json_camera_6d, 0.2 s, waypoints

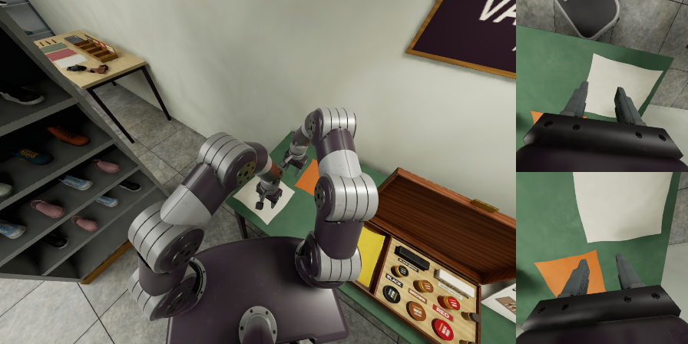R 169 -7 858, 0 56 83, -80 -50 34, 50. L 44 130 763, 0 56 83, -80 -50 34, 49. Base. Head -8 55. Camera 1672, 0 -57 -82
{"right": {"position": [0.169, -0.007, 0.858], "rotation": [-0.601, 0.661, -0.449, -0.799, -0.496, 0.340], "gripper": 0.050}, "left": {"position": [0.044, 0.130, 0.763], "rotation": [-0.604, 0.659, -0.448, -0.797, -0.499, 0.340], "gripper": 0.049}, "base": [0.000, 0.000, 0.000], "head": [-0.140, 0.960]}

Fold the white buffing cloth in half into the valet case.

{"right": {"position": [0.148, 0.001, 0.894], "rotation": [-0.602, 0.661, -0.449, -0.799, -0.499, 0.336], "gripper": 0.050}, "left": {"position": [0.019, 0.135, 0.800], "rotation": [-0.604, 0.659, -0.448, -0.797, -0.501, 0.338], "gripper": 0.049}, "base": [0.001, 0.000, 0.000], "head": [-0.140, 0.960]}
